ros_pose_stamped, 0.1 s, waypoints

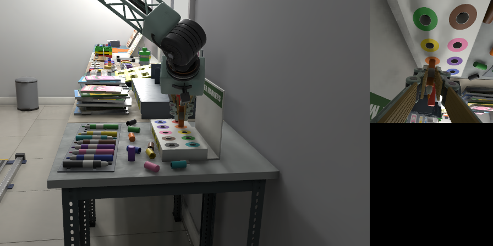R 1034 -223 89, 13 70 -71, -98 19 0, 16. Base. Camera 823 -1379 388, 18 94 -27, 98 -18 4
pose: {position: {x: 1.0336, y: -0.2232, z: 0.0891}, orientation: {x: -0.588, y: 0.712, z: 0.245, w: 0.295}}
gripper: {position: 0.0163}
base: {forward: 0.0000, left: 0.0000, turn_left: 0.000}

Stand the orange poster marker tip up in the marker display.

pose: {position: {x: 1.0335, y: -0.2231, z: 0.0815}, orientation: {x: -0.591, y: 0.711, z: 0.241, w: 0.293}}
gripper: {position: 0.0002}
base: {forward: 0.0000, left: 0.0005, turn_left: 0.000}
